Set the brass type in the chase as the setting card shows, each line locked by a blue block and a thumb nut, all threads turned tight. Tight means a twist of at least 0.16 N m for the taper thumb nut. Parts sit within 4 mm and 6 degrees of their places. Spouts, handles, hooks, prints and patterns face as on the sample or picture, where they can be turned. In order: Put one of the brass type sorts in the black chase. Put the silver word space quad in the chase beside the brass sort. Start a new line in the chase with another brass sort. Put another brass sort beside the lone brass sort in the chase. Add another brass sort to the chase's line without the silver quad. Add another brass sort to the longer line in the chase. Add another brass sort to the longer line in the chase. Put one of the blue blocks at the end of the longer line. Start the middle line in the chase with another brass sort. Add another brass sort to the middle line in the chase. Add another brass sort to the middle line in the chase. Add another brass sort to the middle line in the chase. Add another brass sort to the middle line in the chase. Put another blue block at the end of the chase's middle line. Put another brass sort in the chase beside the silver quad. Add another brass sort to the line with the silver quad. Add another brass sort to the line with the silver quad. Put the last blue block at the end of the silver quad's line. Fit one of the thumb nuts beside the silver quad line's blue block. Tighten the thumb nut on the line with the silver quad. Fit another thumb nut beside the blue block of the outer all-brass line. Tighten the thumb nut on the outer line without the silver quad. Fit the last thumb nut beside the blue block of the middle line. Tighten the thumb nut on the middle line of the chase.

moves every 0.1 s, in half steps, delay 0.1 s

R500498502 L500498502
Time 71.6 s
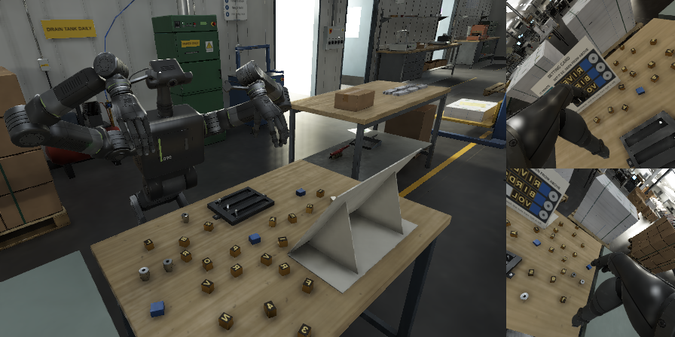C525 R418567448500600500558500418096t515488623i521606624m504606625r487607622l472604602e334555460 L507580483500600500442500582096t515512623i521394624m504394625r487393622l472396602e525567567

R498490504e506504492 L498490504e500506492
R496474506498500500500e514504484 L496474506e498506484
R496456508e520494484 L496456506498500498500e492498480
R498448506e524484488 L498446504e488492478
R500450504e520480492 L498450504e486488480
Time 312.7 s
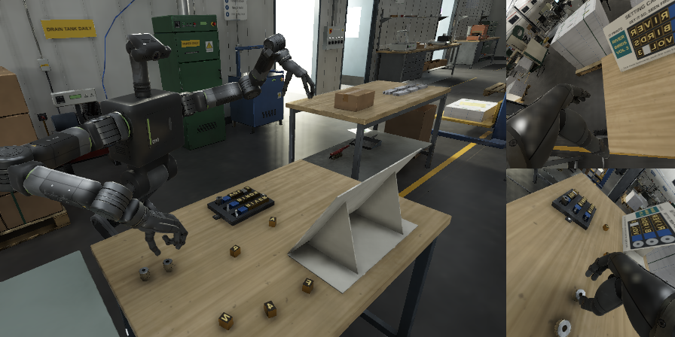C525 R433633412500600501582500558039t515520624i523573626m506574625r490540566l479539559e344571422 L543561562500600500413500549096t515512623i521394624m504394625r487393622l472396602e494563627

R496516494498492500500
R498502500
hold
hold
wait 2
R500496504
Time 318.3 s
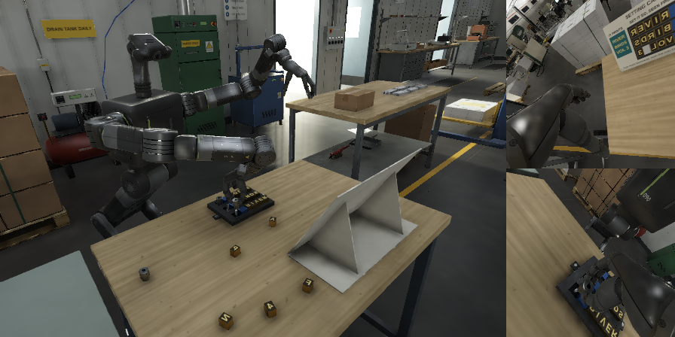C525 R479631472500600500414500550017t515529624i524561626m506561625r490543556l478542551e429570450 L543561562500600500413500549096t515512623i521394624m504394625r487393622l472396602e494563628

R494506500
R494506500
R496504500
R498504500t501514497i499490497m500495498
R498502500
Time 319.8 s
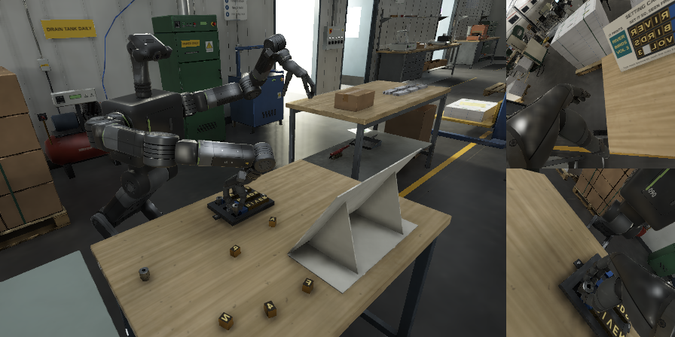C525 R478637472500600500414500550017t514528625i524560626m506561625r490543556l478542551e429573450 L543561562500600500413500549096t515512623i521394624m504394625r487393622l472396602e494563628

R498508500t503514496
R498506500
hold
R496500500
hold
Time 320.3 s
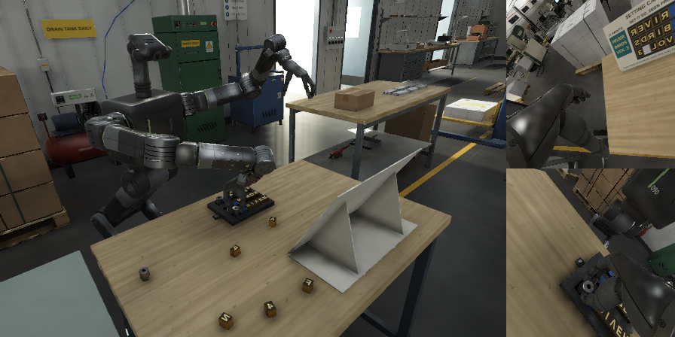C525 R478639472500600500414500550017t514528624i524560626m506561625r490543556l478542551e429574450 L543561562500600500413500549096t515512623i521394624m504394625r487393622l472396602e494563628

Rt503515496m500496499
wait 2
R498498498500528500500t504518495i497490496m500495498e488498488
R500498496500562498500t504523493i497487495m500493497
R498498496500588498500t504523492e453496447
R498498496500602500500m500492496
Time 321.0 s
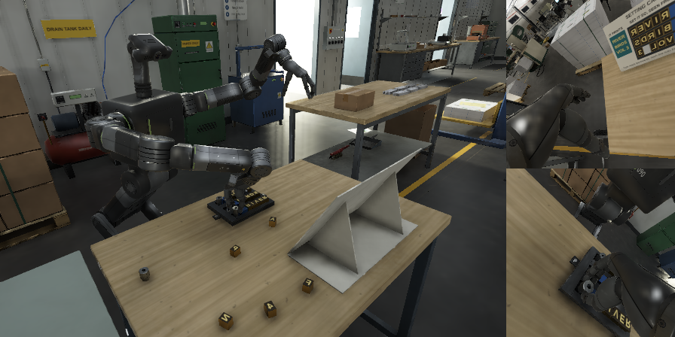C525 R479639472500600500432500573016t514529624i524560625m506561625r490543556l478542551e426574447 L543561562500600500413500549096t515512623i521394624m504394625r487393622l472396602e494563627

R498496498500610500500i497486494e423490433
R498496498500612498500t505521493
R498496498500612498500e413476442
R496496496500612498500
R496496498500600498500e440452473
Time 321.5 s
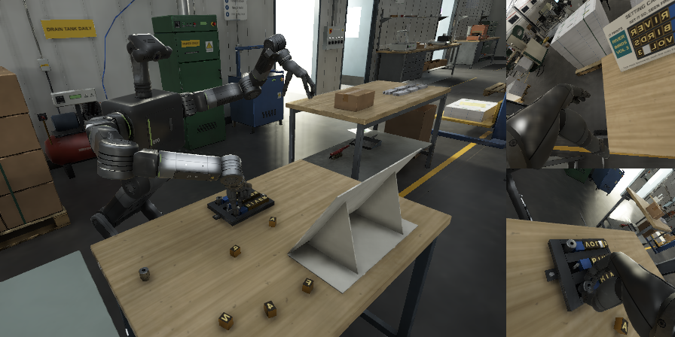C525 R479639472499600499526501597017t514529624i523561625m506561625r490543556l478542551e406571430 L543561562500600500413500549096t515512623i521394624m504394625r487393622l472396602e494563627

R496496498500588498500
R496496498500576498500e482428504
R496496498500554498500
R496496498500534500500
R496496500500526500500e514450522
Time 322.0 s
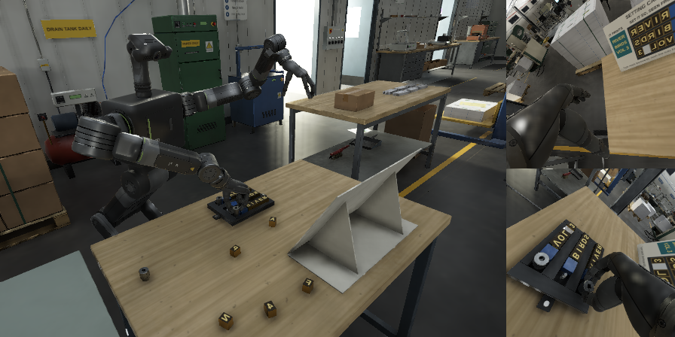C525 R479639472500600500581500559017t514529624i523561625m506561625r490543556l478542551e397556428 L543561562500600500413500549096t515512623i521394624m504394625r487393622l472396602e494563628

R496496500500524500500
R496496500498524500500
R496496498498524500500e529438545
R496496498498526500500e517460530
R494496500500526500500e506488510
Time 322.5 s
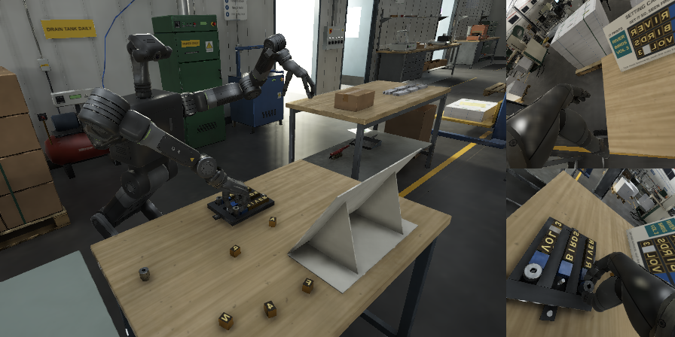C525 R479639472500600500592500539017t514529624i523561625m506561625r490543556l478542551e402541436 L543561562500600500413500549096t515512623i521394624m504394625r487393622l472396602e494563627

R494498500500532500500
R494498500500548500500t506521493e477564458
R496496500498566500500
R496496498498578500500
R496496500498592500500
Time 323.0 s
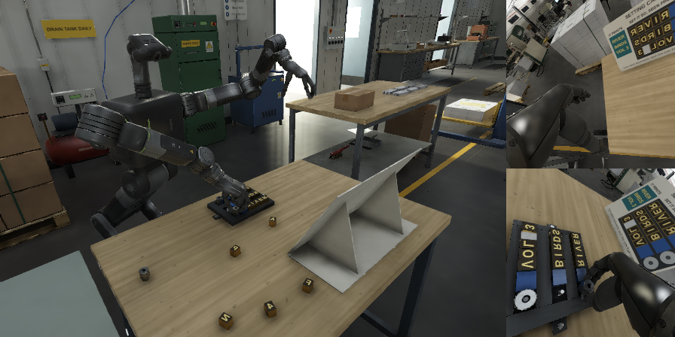C525 R479639472499600500600501495017t515530624i523562625m506561625r490543556l478542551e400549431 L543561562500600500413500549096t515512623i521394624m504394625r487393622l472396602e495563627

R498496500498604500500e563514533
R498496500498612500500
R498496500498612500500e581512557
R498496500498614500500
R498496500498614500500t502521493i498484494e569520559
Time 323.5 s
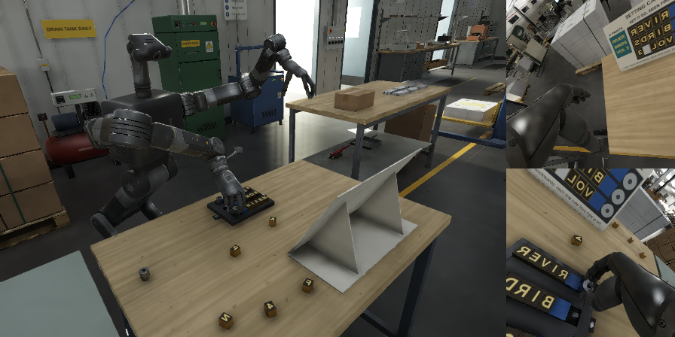C525 R478639472500600501552501415017t517529624i523562625m506561625r490543556l478542551e415554439 L543561562500600500413500549096t515512623i521394624m504394625r487393622l472396602e494563627

R498496500498612500500
R498496500498606500500e549528549
R498494500500592502500e537516543
R498494500500570502500
R498496500500538500500
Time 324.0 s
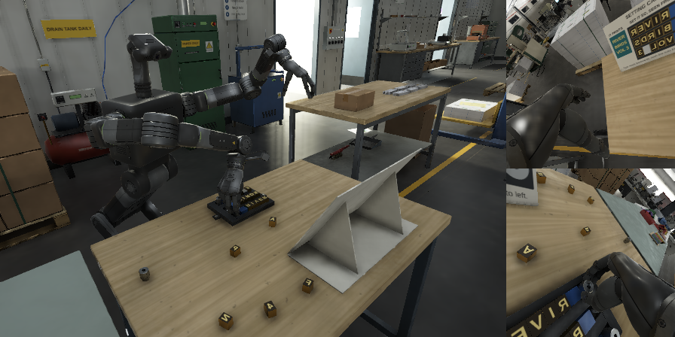C525 R478639472500600501462500408016t515529624i524561625m506561625r490543556l478542551e429560453 L543561562500600500413500549096t515512623i521394624m504394625r487393622l472396602e494563627

hold
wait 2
R498494500t503514496i498490497m500495498
Rt501503499i499498499m500499499
Rt500499500i500501500m500501500
R498496500500494500500t500499500i500501500m500501500
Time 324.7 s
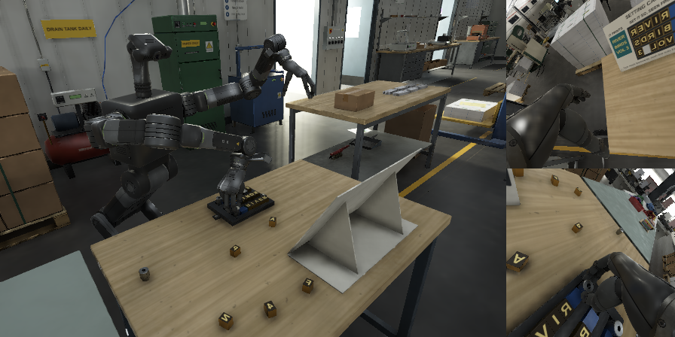C525 R478639472500600501452500412018t515528624i524562625m507562625r490543556l478542551e431562454 L543561562500600500413500549096t515512623i521394624m504394625r487393622l472396602e494563627

R498496500500470500500t500498500i500501500m500501500
R498498498500442500500t500498500i500502500m500502500e484476486
R498498498500418498500t500495500i500507500m500507500r500499502l500499501
R498498500500400500500t500496500i499506500m500507499r500496504l501497503
R496498500500392500500t500498500m500504500r500499505l501498505e451474453
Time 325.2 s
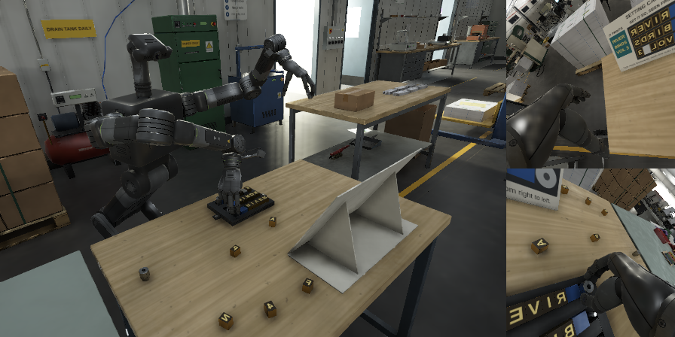C525 R479639472500600500509500400030t515523624i524569626m507569625r490542558l478540552e425556448 L543561562500600500413500549096t515512623i521394624m504394625r487393622l472396602e494563627

R496498498500392500500r500499503e441472449
R496498500502392500500r500501504l500500502
R498498500502394500500t500501500r500501503l500500502e427492443
R498500500502392500500r500500503e419510439
R498498498500392498500l500500502
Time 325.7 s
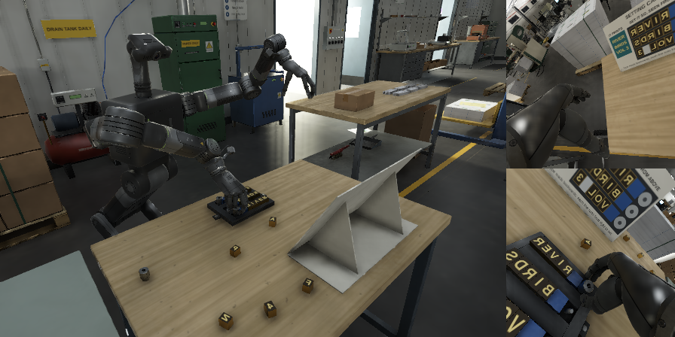C525 R479639472499600500589501455031t515524624i524570626m507570625r490542564l478539557e407553434 L543561562500600500413500549096t515512623i521394624m504394625r487393622l472396602e494562628

R496500498500406498500
R498496498502420500500r500499501l501500502
R498500498502428500500r500499501e486466504
R500498498502442498500r500499501
R500496500500454498500r500500501e506482510
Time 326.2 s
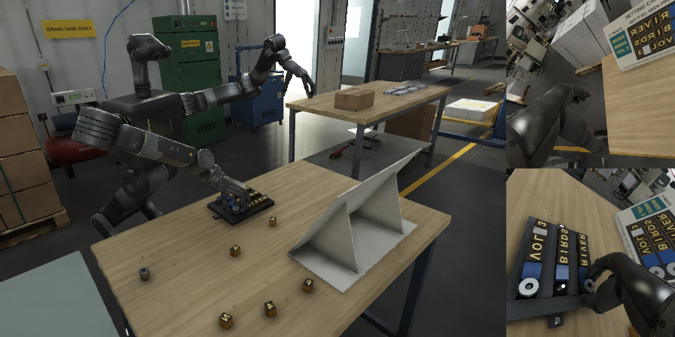C525 R478639472499600500597501522031t515524624i524570626m507570625r490540565l479539559e398550430 L543561562500600500413500549096t515512623i521394624m504394625r487393622l472396602e495563627

R500496500500460500500e494520490
R500498498500460500500
R498498498500458500500
R496500498500450500500
R496498500500440500500
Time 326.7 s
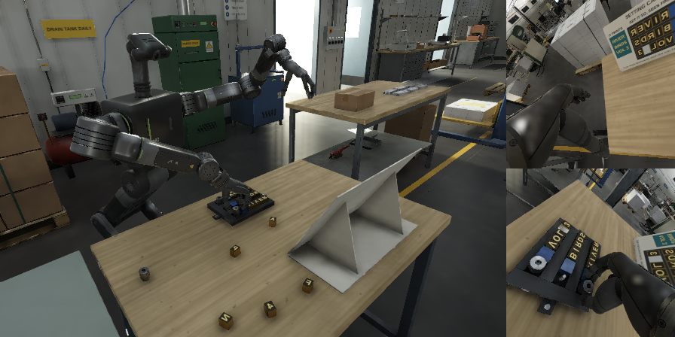C525 R479639472499600499582501557031t515524624i524570626m507570625r490540566l479539559e397556428 L543561562500600500413500549096t515512623i521394624m504394625r487393622l472396602e494563628

R496498500502432498500
R498498500502422498500
R498498500500406500500e554546523
R498498502500394500500
R500498502500390500500e585518554
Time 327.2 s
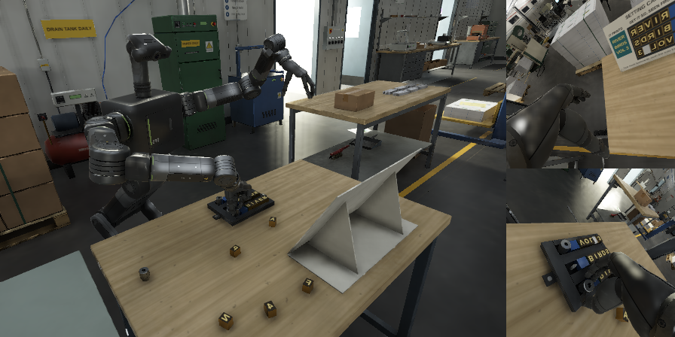C525 R478639472500600500512500599031t515524624i524570626m507570625r490540566l479539559e406575430 L543561562500600500413500549096t515512623i521394624m504394625r487393622l472396602e495563627

R498498502498392498500
R498498502498392498500
R496500500498390500500e579502573
R498498498498388500500
R498498496496398500500
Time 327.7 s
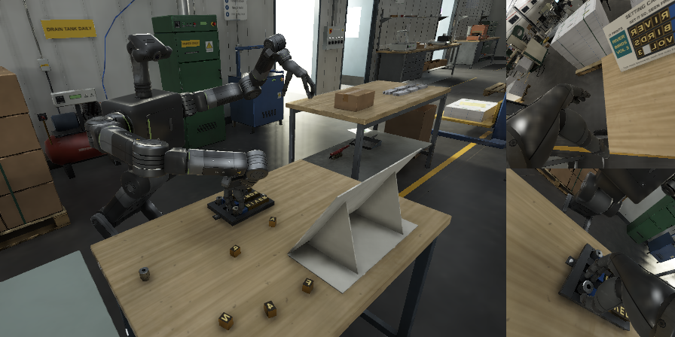C525 R479639472501600502423500563031t515524624i524570626m507570625r490540566l479539559e426576447 L543561562500600500413500549096t515512623i521394624m504394625r487393622l472396602e494563628

R498498498496414500500e537488549
R498498496496440500500
R498496498498472500500
hold
hold
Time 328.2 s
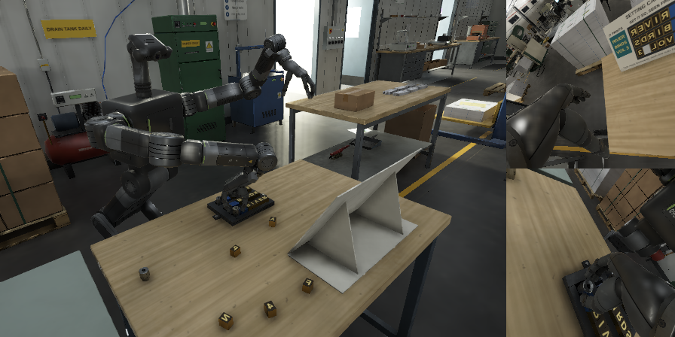C525 R479639472500600501403500523031t515524624i524570626m507570625r490540566l479539559e431575453 L543561562500600500413500549096t515512623i521394624m504394625r487393622l472396602e494563627

hold
R498500498t500505500i500494500m500495500
R498500498498500500500
Rt500505500i500494500m500494500
Rt500504500i500494500m500494500
Rt500499500i500494500m500497500
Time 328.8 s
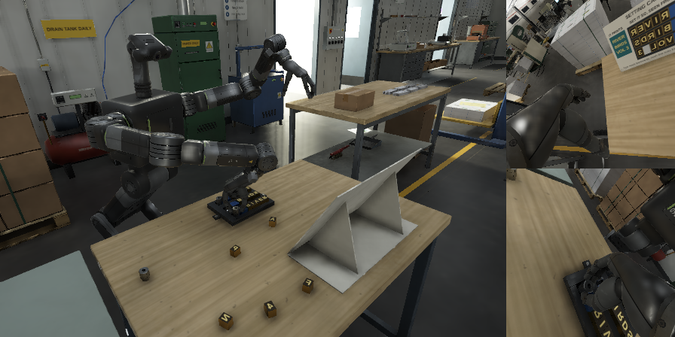C525 R479639472500600500403500523022t515528624i524564626m507565626r490540566l479539559e432575454 L543561562500600500413500549096t515512623i521394624m504394625r487393622l472396602e494563627

Rt501507498i499496498m499496498r500500499
Rt502517495i498493497m499493496r500500497l500500498
R500500500500504500500t503524492i498490496m499490495
R500498500500528500500t501515496i499493498m500493497r500500497l501500497
R498498500500558500500r500500497
